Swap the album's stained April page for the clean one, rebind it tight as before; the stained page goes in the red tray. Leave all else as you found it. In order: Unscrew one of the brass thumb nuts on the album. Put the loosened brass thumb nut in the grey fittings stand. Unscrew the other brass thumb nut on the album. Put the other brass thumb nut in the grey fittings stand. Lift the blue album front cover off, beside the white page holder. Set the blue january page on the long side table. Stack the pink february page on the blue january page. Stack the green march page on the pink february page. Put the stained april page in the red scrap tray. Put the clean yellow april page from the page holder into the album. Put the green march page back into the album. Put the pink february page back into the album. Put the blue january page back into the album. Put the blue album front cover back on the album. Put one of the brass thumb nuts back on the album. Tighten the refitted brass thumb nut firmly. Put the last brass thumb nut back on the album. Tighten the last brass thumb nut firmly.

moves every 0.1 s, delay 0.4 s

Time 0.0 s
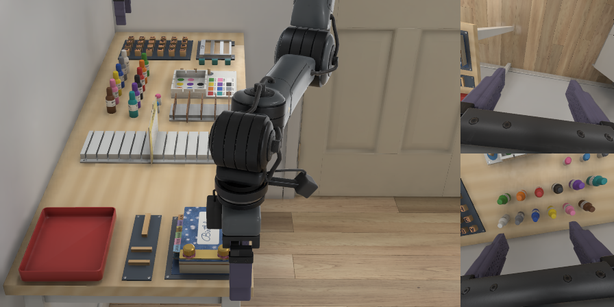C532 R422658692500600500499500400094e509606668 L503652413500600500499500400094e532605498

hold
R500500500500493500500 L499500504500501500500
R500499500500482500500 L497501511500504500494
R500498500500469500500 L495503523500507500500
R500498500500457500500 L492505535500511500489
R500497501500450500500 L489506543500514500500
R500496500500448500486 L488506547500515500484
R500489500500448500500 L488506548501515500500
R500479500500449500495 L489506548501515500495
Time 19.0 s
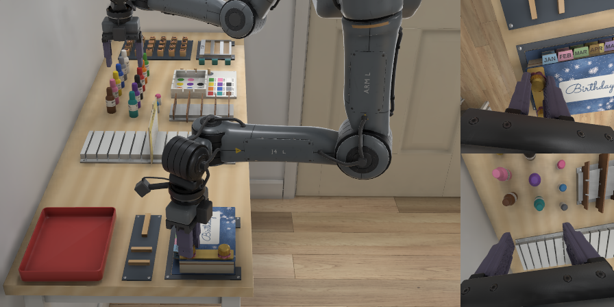C532 R428674642500600500600500498075e509629615 L479703483500600500527500596023e559641482

hold
hold
hold
L499500500500504500500
L499500500500525500500
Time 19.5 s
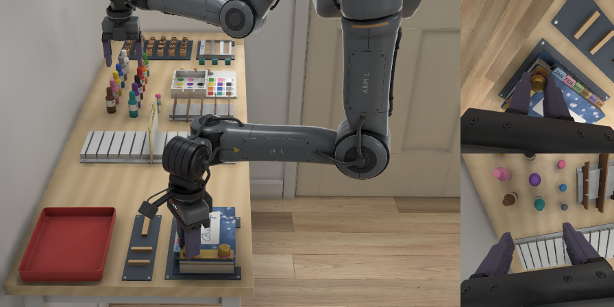C532 R428674642500600500600500498075e509629615 L480703483500600500454500589025e559641482

L500500500500547500500
L501500500500557500500
L500500499500558500500
L499500500500558500500
L500500500500558500500
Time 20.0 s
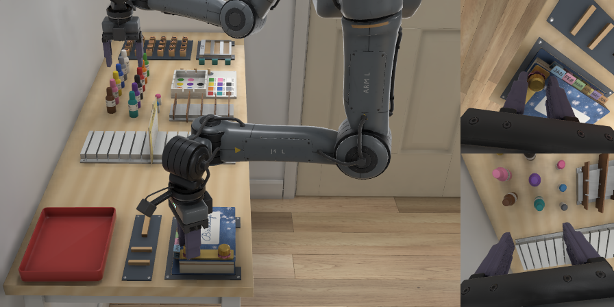C532 R428674642500600500600500498075e509629615 L479703483500600500469500595031e560641482

L500500500501558500500
L500500500501558500500
L500500500501558500500
L500500500500558501500
L500500500500558501500
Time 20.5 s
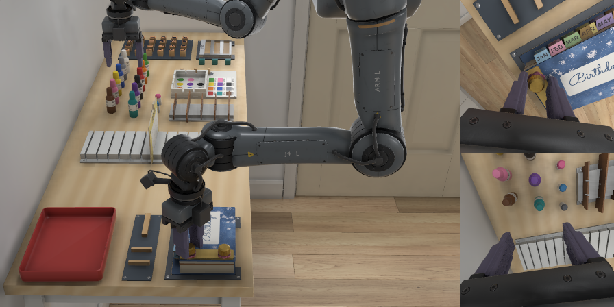C532 R428674642500600500600500498075e509629615 L480704483500600499572500570031e566640482

L501500500500558500500
L500500500500558499500
L499500500500558499500
L499500500501558500500
L500500500501558500500
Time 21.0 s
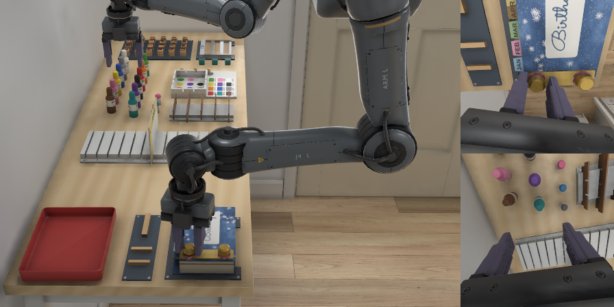C532 R428674642500600500600500498075e509629615 L480704483500600500594500465031e570640485

L501500501500558500500
L500500500500558500500
L500500500500558500500e489502505
L500500500500558500500
L500500500500558500500
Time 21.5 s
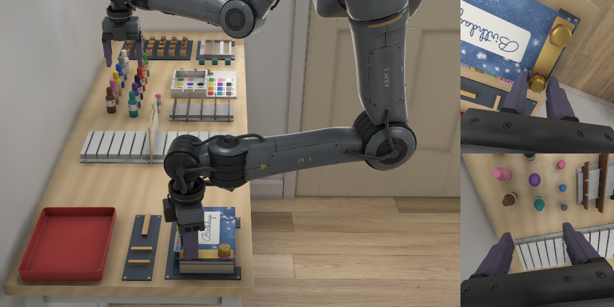C532 R428674642500600500600500498075e509629615 L480704483500600500510500400031e569640487

L500500501500558499500
L499500501500558499500
L499500500500558500500
L500500500500558500500e494500502
L501500499500558499500e500500503
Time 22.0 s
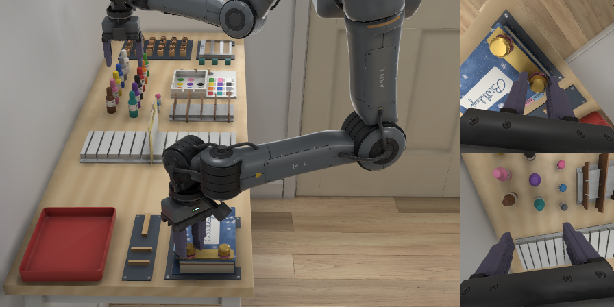C532 R428674642500600500600500498075e509629615 L480704483500600500414499449031e564641488

L501500501500558499500e501499502
L500500500500558500500e500499500
L500500499500558500500e501500499
L500500500500559500500e501500500
L500500501501559500500e499500500
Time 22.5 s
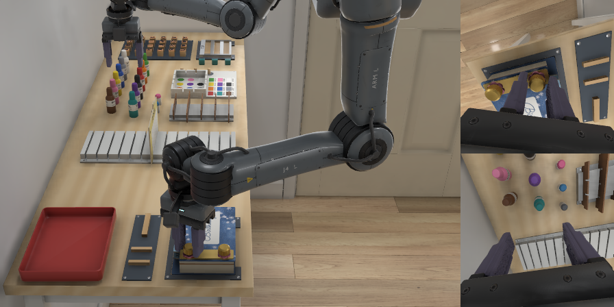C532 R428674642500600500600500498075e509629615 L480704483500600500416500555031e559641489

L500500500501554500469e497500501
L500500499500533500500
L500500500500512500500
hold
hold
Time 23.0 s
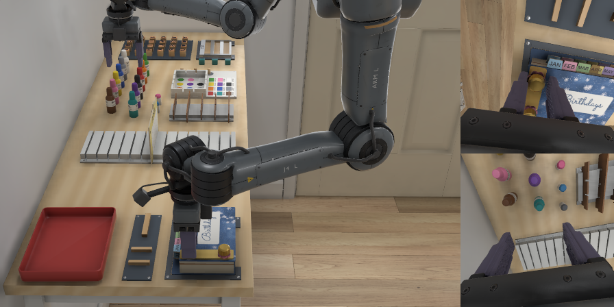C532 R428674642500600500600500498075e509629615 L480704483500600500513500599031e559641489

hold
L500500501500474500500
L500500501500449500500
L500500501500442500500
L500500501500441500500
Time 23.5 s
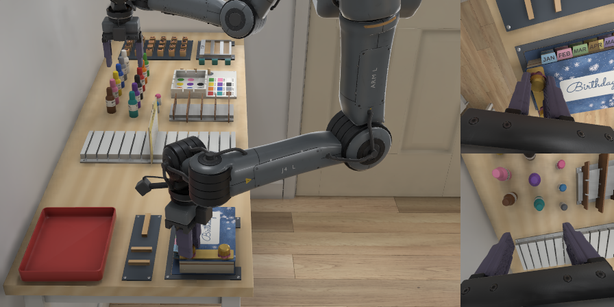C532 R428674642500600500600500498075e509629615 L480704483500600500542500591023e558641489

L500500501500441500500
L500500501500441500500
L500500501500440500500
L501500501500440500500
L501500500500441500500
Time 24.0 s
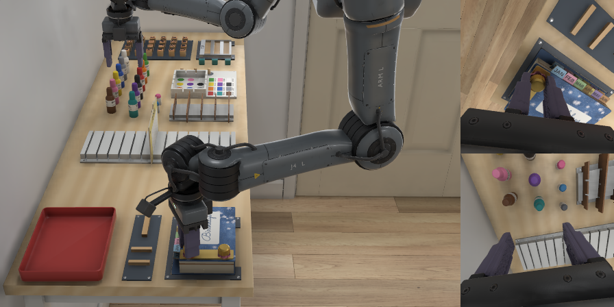C532 R428674642500600500600500498075e509629615 L479704483500600500452500588023e563641489

L500500500500441500500
L501500500500441500500
L501500501500441500500
L501500501500442499500
L501500501500442500500
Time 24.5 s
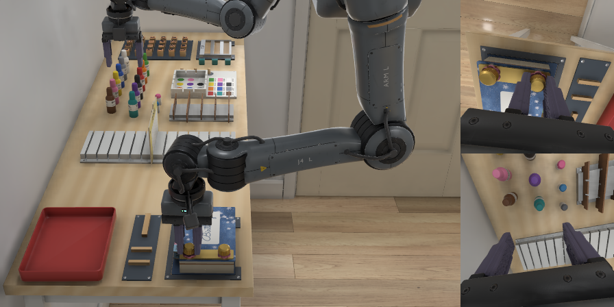C532 R428674642500600500600500498075e509629615 L479703483500600500400500494023e568640488

L501500501500442500500
L501500501500441499500
L501500501500442499500
L501500501500442500500
L501500501500441500500
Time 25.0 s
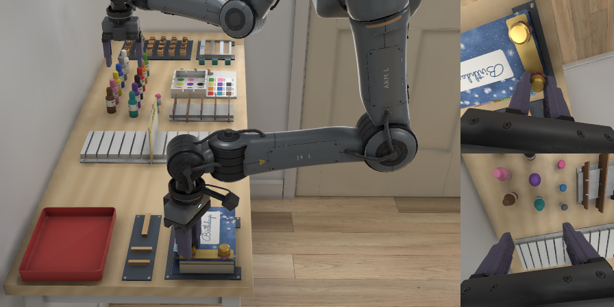C532 R428674642500600500600500498075e509629615 L479703483499600500462500407023e570640485

L501500501500441500500e488502496
L501500501500442500500
L501500501500442500500
L501500501500442500500
L501500501501441500500
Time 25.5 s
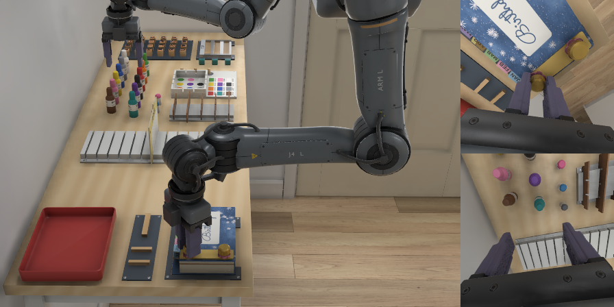C532 R428674642500600500600500498075e509629615 L479703483500600500567500426023e567640483

L501500501501441500500e493501499
L500500501500442500500e499501497
L500500501500443500500e501500499
L500500501500442500500e501499499
L500500501500441500500e500499499
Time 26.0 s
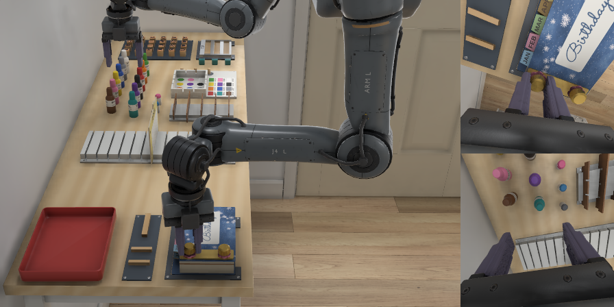C532 R428674642500600500600500498075e509629615 L479703483500600500596500529023e560641482

L500500501500441500500e500500500
L500500501500442500500e499500499
L500500501500446500510e498500499
L500500501500466500508
L500500501500488500500
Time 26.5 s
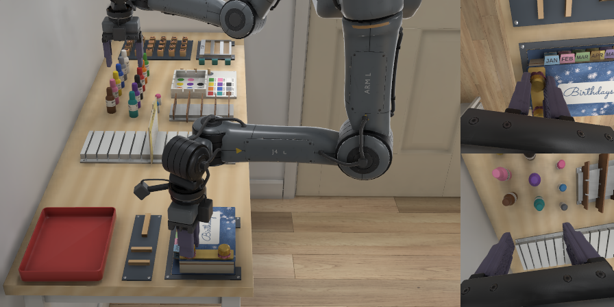C532 R428674642500600500600500498075e509629615 L480703483500600500515500599023e560641482

hold
hold
hold
L500500499500505500500
L500500499500525500500
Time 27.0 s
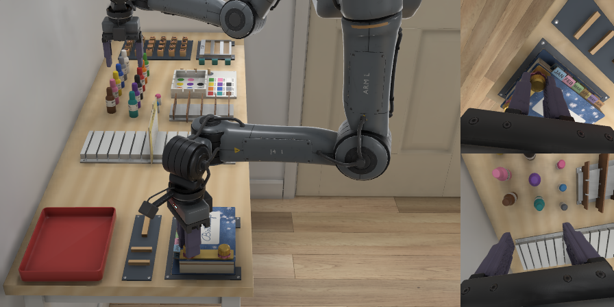C532 R428674642500600500600500498075e509629615 L480703483500600500453500588028e559641482

L500500500500547500500
L501500500500557500500
L501500500500558500500
L500500500500558500500
L500500500500558500500
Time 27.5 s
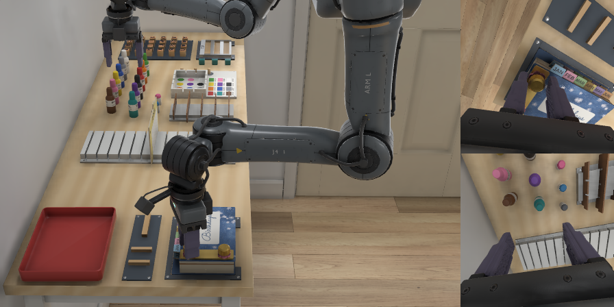C532 R428674642500600500600500498075e509629615 L479703483500600500479500598031e560641482

L499499500501558500500
L500500500501558500500
L500500500500558500500
L500500500500558500500
R500500500 L500500499501558500500
